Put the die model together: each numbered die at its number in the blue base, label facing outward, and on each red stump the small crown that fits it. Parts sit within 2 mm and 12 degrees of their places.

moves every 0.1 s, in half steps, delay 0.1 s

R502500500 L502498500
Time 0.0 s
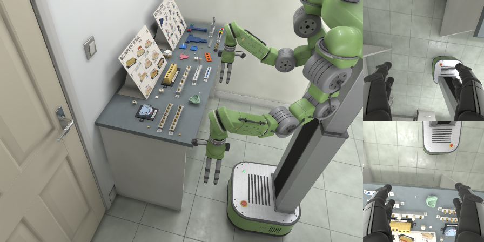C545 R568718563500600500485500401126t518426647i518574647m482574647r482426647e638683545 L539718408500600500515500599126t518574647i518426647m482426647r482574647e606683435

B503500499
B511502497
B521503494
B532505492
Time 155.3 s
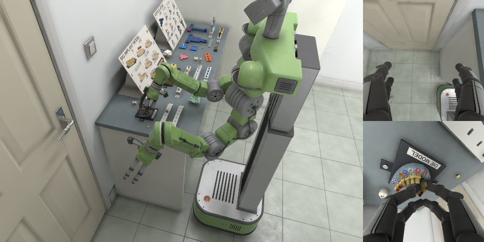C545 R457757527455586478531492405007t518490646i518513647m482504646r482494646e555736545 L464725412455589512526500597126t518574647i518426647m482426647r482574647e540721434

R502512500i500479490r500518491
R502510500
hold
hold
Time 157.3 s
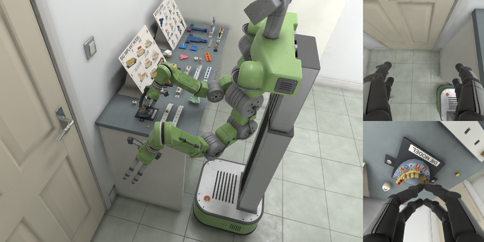C545 R457753526452586484531500405000t519494647i518509647m482506647r482492647e555735544 L464725412456589512526500597126t518574647i518426647m482426647r482574647e540721434

R504510501t500503498i500495497m500494497r500506497
R504514501t500505497i500492496m500490495r500509495
R502516500
R502516500m500491496
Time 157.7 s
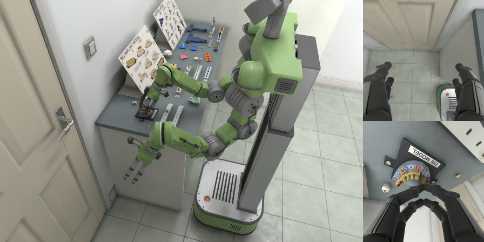C545 R457754526452586484531500405000t518496645i518507646m482505646r482494647e555735544 L464725412455589512526500597126t518574647i518426647m482426647r482574647e540721434

R502516500
R504516501
R504516501
hold
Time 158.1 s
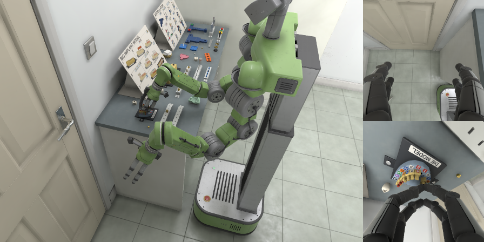C545 R457754526452586485531501405000t518496645i518507646m482505646r482494646e555736544 L464725412455589512526500597126t518574647i518426647m482426647r482574647e540721434

hold
R504510501t500502499i500497498m500496498r500504498
R504506501t500499500i500499500m500499500r500501500
R504502501i500501500m500501500r500499500
R504496499t500498500i500502500m500502500r500498500
R505488497500496500500t500498500i500502500m500502500r500498500
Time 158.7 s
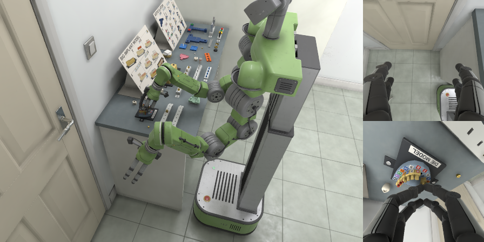C545 R457754526452587484531500405000t518495645i518508646m482507647r482492647e555735544 L464725412456589512526500597126t518574647i518426647m482426647r482574647e540721434

R507480495500494500500t500497500i500503500m500503500r500497500
R512480490500488500500t501491501i500509501m500509500r500492500
R518486485500480500500t501491501i500507501m500509500
R523492478500474500500
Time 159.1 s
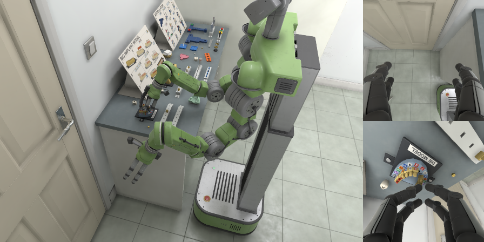C545 R459751525454587482537500407009t518488646i518513646m482512647r482487647e555734543 L464725412455589512526500597126t518574647i518426647m482426647r482574647e540721434

R526496475500470500500t500497500i500502500r500497500
R529500471500464500500
R532500468498460500500
R532498468498460500500
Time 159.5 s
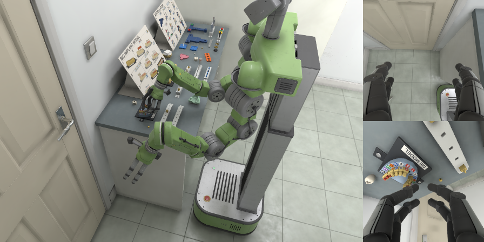C545 R464751519459587472557501418017t518484646i518516647m482517647r482483647e556735544 L464725412456589512526500597126t518574647i518426647m482426647r482574647e540721434

R534498468500460500500
R534500468500460500500
R534500466500460500500
R532498466500460500500
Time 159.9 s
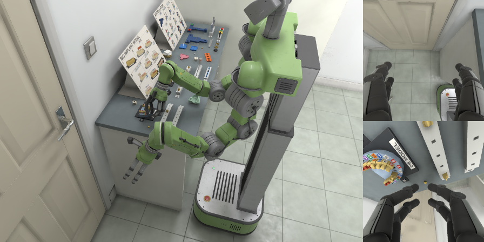C545 R470751512469587461578500437017t518484646i518517647m482517647r482483647e557734544 L464725412455589512526500597126t518574647i518426647m482426647r482574647e540721434

R532498468498462500500
R531500472498464500500
R530502474500466500500
R526508477500470500500
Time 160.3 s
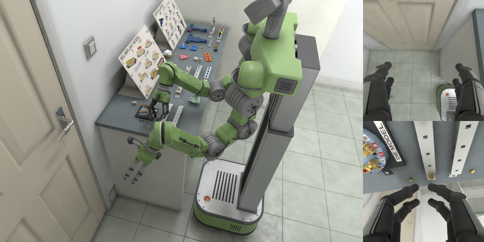C545 R477751505480587454592500460017t518484646i518517647m482517647r482483647e557733543 L464725412456589512526500597126t518574647i518426647m482426647r482574647e540721434

R522518482500476500500
R515530489500486500500
R507538495500494500500
R502532500
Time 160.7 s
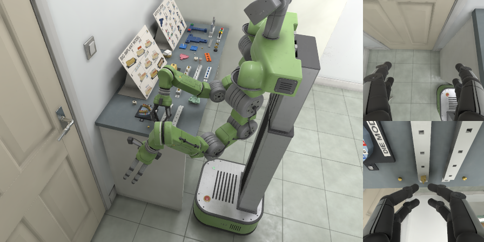C545 R481756501487587452597500474017t518484646i518517647m482517647r482483647e558733542 L464725412455589512526500597126t518574647i518426647m482426647r482574647e540721434

R502522502
R502512502
hold
R502498502500500500500
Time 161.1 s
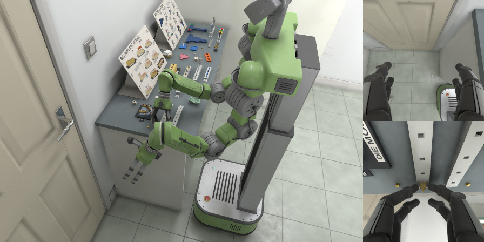C545 R481760501487587452597500474017t518484646i518517647m482517647r482483647e559735542 L464725412455589512526500597126t518574647i518426647m482426647r482574647e540721434

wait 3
Rt500504500i500495500m500495500r500505500
hold
Rt500504500i500495500m500494500r500505500
Rt500504501i500499500m500494500r500505500
R502500500t500499501m500494500r500505500
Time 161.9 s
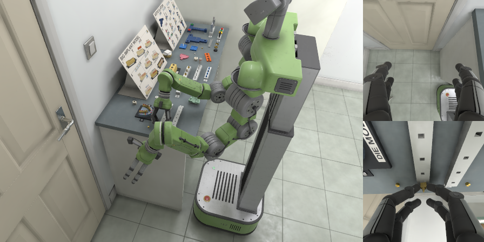C545 R481760501487587452597500474011t518487646i518514647m482513647r482487647e559735542 L464725412455589512526500597126t518574647i518426647m482426647r482574647e540721434

Rt500499500m500494500r500505500
Rm500495500r500506500
Rt500506498i500494498m500496498r500504498
Rt500511496i500487495m500489494r500511494
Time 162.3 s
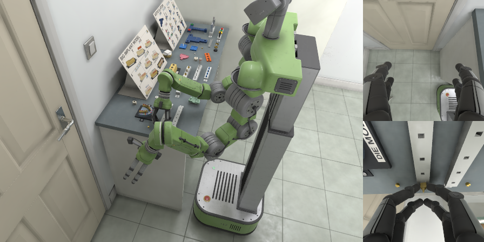C545 R481760501487587452597500474012t518486647i518514647m482507647r482492647e559735542 L464725412456589512526500597126t518574647i518426647m482426647r482574647e540721434

Rt500515494i500480491m500482490r500517490
R502494502t500515493i500478490m500482490r500518490
R502486500r500517491
R502474500t500513494
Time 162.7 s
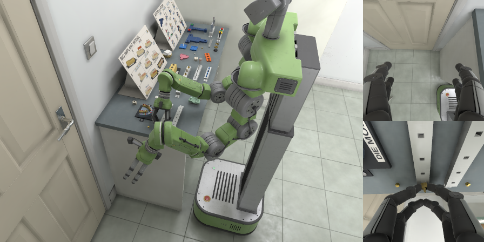C545 R481760501487587452597500474008t518490646i518514647m482505646r482494645e559735542 L464725412455589512526500597126t518574647i518426647m482426647r482574647e540721434

R502464500
R498458508500504500500
R490456516500512500500
R484466525500522500500
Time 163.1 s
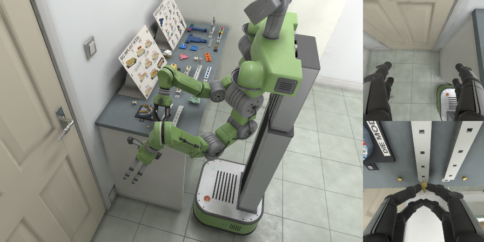C545 R480753502486587452596500473007t518490646i518513647m482505646r482494645e557733542 L464725412455589512526500597126t518574647i518426647m482426647r482574647e540721434

R477482530500528500500
R474494535500532500500
R471498541500536500500
R468498542500538500500
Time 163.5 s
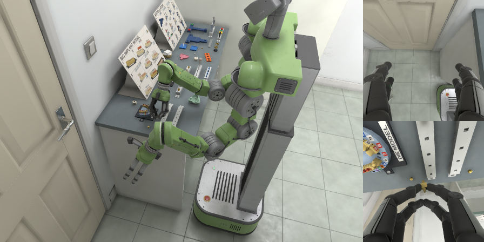C545 R475749507478587455590500456007t518490646i518513647m482505646r482494645e556732543 L464725412455589512526500597126t518574647i518426647m482426647r482574647e540721434

R468498542500536502500
R471498541500534502500
R476500536500532500500
R479500532500530500500
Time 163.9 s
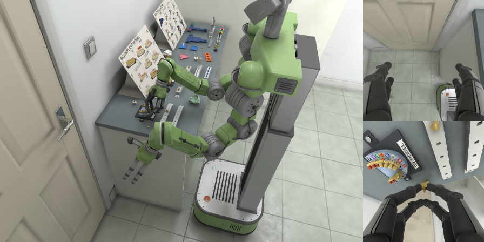C545 R468749516467587462576500435007t518490646i518513647m482505646r482494645e555733545 L464725412455589512526500597126t518574647i518426647m482426647r482574647e540721434

R479498528500526500500
R483500523500520500500
R487504520502516502500
R492508517502514502500
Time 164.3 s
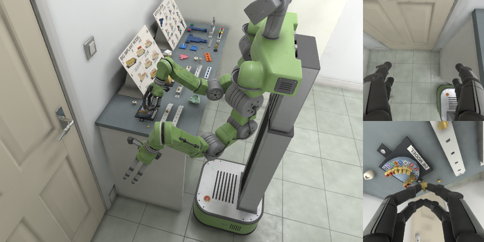C545 R463749522461587469562499421007t518490646i518513647m482505646r482494645e554734545 L464725412455589512526500597126t518574647i518426647m482426647r482574647e540721434

R496510509
R499508506500504500500
hold
hold
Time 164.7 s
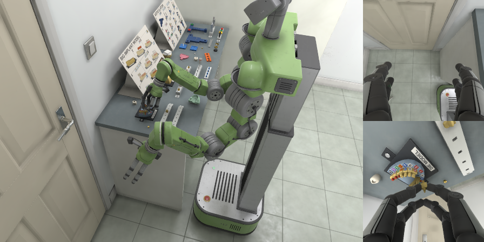C545 R462751524459587472557500418007t518490646i518513647m482505646r482494645e555734546 L464725412455589512526500597126t518574647i518426647m482426647r482574647e540721434

hold
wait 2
R498506508489500494500
R493510515482500488500
R492512517486498489500
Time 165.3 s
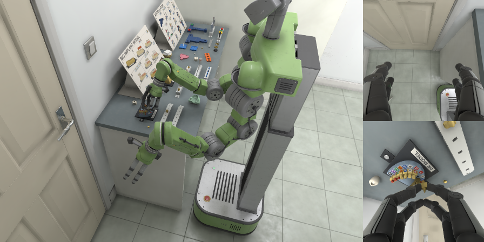C545 R461752525461586468557495418007t518490646i518513647m482505646r482494645e554734546 L464725412455589512526500597126t518574647i518426647m482426647r482574647e540721434

R493514513
R494512509498500500500
R497508505
R500506502
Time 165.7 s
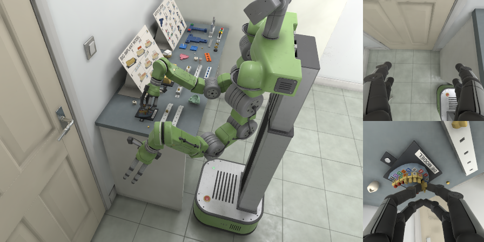C545 R459755527465586464557489419007t518490646i518513647m482505646r482494645e551733548 L464725412455589512526500597126t518574647i518426647m482426647r482574647e540721434

R500506502
R500508502
R502510502
R502512500
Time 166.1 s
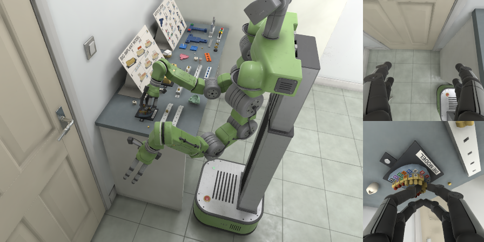C545 R459756527465586464557489419007t518490646i518513647m482505646r482494645e551734548 L464725412455589512526500597126t518574647i518426647m482426647r482574647e540721434

R504514501
R502512500
hold
R502510500
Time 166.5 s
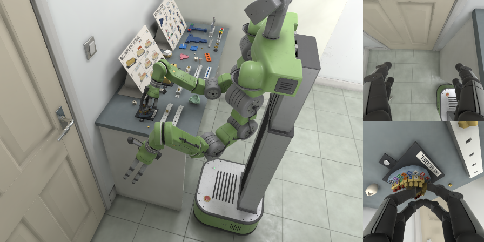C545 R459757527464586464557490419007t518490646i518513647m482505646r482494645e552734548 L464725412455589512526500597126t518574647i518426647m482426647r482574647e540721434

hold
hold
R504502501500500500500t500506498i500489496m500491496r500509496
R504496501502500502500t500499500i500499500m500499500r500501500
R504486499505500505500i500501500m500501500r500499500
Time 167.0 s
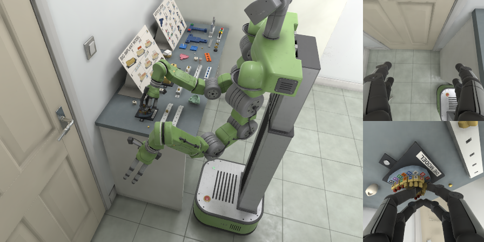C545 R459757527464586464557490419007t518490646i518513647m482505646r482494646e552734548 L464725412455589512526500597126t518574647i518426647m482426647r482574647e540721434

R505478497508502508500t500499500i500502500m500501500r500499500
R504480499t500499499i500502499m500502499r500498499
Rt500496500i500504500m500506500r500494500
Ri500502500m500508500r500493500
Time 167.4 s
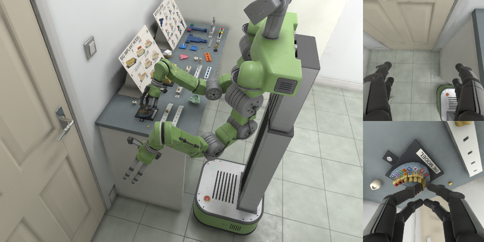C545 R459754527461586468557496418011t518488646i518515647m482507646r482492646e553734547 L464725412455589512526500597126t518574647i518426647m482426647r482574647e540721434

Ri500499500r500494501
Ri500499500
hold
R504494499503500503500t501504500i500495500m500496500r500504500
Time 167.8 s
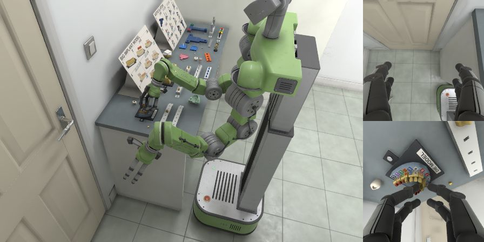C545 R459755527461586468557495418015t518485646i518516647m482515646r482485646e553734547 L464725412456589512526500597126t518574647i518426647m482426647r482574647e540721434

R504490499507500504500
R504488499507500504500i500495500r500505500
R502490498503500503500t500504500i500495500m500496500r500505500
Rt500504500i500495500m500496500r500505500
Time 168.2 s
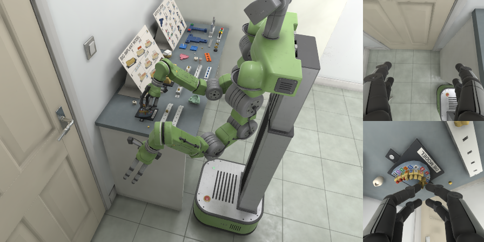C545 R459753526459587472557500418006t519489646i518511647m482511646r482490646e553734546 L464725412455589512526500597126t518574647i518426647m482426647r482574647e540721434

R502500502i500495500m500496500r500505500
R503506503t500504500i500495500m500496500r500504500
R503510503t500504500m500496500
R504512501t500505498i500491496m500491497r500509496
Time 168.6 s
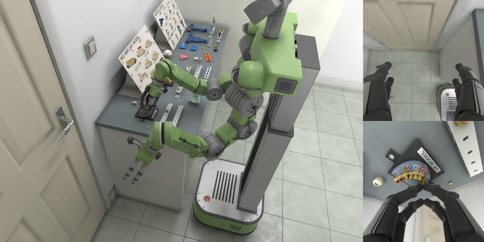C545 R459753526459587472557500418000t519493646i518506647m482508647r482494647e554734546 L464725412456589512526500597126t518574647i518426647m482426647r482574647e540721434

R502514500m500492496
R502516500t500506497i500488495m500490495r500512495
R502514500t500507497m500490495
R502512502
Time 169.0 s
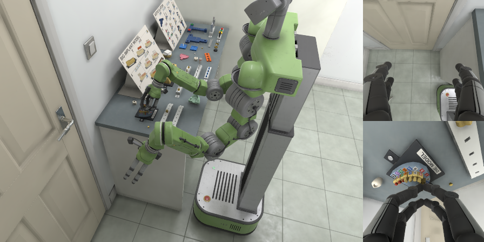C545 R459755526458586472557500418000t518494646i518505646m482506646r482495647e554735546 L464725412455589512526500597126t518574647i518426647m482426647r482574647e540721434

R502514502
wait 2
R502508502t500503499i500495498m500495498r500505498
R502504502t501500500i500499500m500499500r500501500
R502500500t500499500i500501500m500501500r500499500
R504494501t500498500i500502500m500501500r500498500
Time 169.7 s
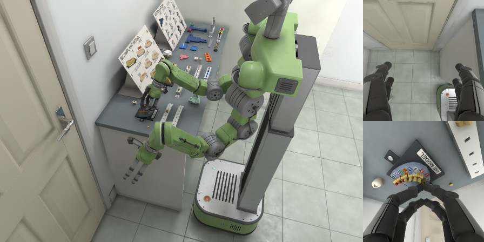C545 R459755526459587472557500418000t518493646i518506647m482507647r482495647e554735546 L464725412455589512526500597126t518574647i518426647m482426647r482574647e540721434

R506486501500496500500t500497500i500502500m500502500r500498500
R512478503500492502500t500497500i500503500m500503500r500497500
R520480502500488502500t500491500i500509500m500508500r500490500
R528488502500482500500t500493501
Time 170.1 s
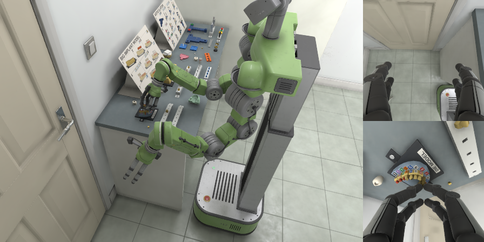C545 R460752526459587471559500419002t518490646i518508647m482509647r482492647e554734547 L464725412456589512526500597126t518574647i518426647m482426647r482574647e540721434

R536492504500474500500m500506500
R544496505498468500500t500498500r500497499
R550498505498464500500
R554500504500462498500
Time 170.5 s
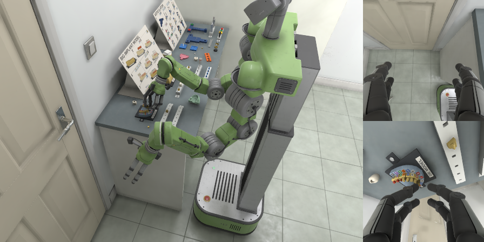C545 R467751527464586464571501430017t518483647i518516647m482516647r482483647e557734548 L464725412456589512526500597126t518574647i518426647m482426647r482574647e540721434

R554498506500460500500
R554498506500460500500
R552500505500464500500
R548502504500466498500
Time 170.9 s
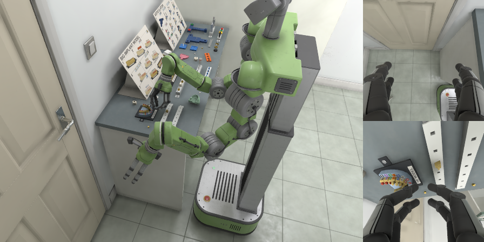C545 R478751527475586456588501452018t518483646i518517647m482517647r482483646e561734550 L464725412456589512526500597126t518574647i518426647m482426647r482574647e540721434

R542510505500470498500
R534520505500476500500e518490502 Le498502500
R522530503500484500500
R510536502
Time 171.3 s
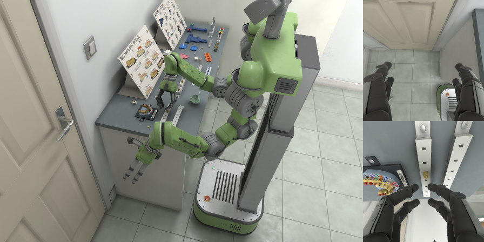C545 R487753528485587452596500471018t518483646i518517647m482517647r482483646e565733551 L464725412456589512526500597126t518574647i518426647m482426647r482574647e540721434

R504534501
R502524500
R502512500
hold
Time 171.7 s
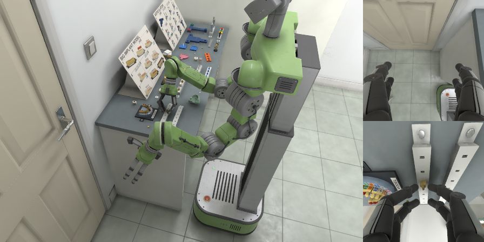C545 R488759528487587452597500475018t518483646i518517647m482517647r482483646e567734551 L464725412455589512526500597126t518574647i518426647m482426647r482574647e540721434

hold
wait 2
Rt500505500i500494500m500494500r500504500
hold
Rr500504500
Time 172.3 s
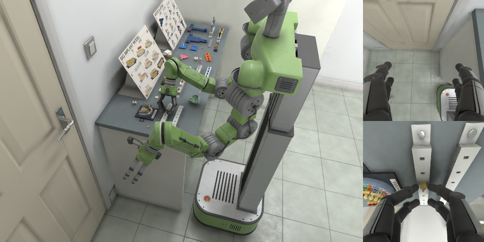C545 R488760528487587452597500474013t518485646i518514647m482515647r482485646e567735551 L464725412455589512526500597126t518574647i518426647m482426647r482574647e540721434

Rt500505500i500499499m500494499r500504500
Rt500499500i500499499m500494499r500504500
Rt500499500r500504500
Rm500495500r500504500
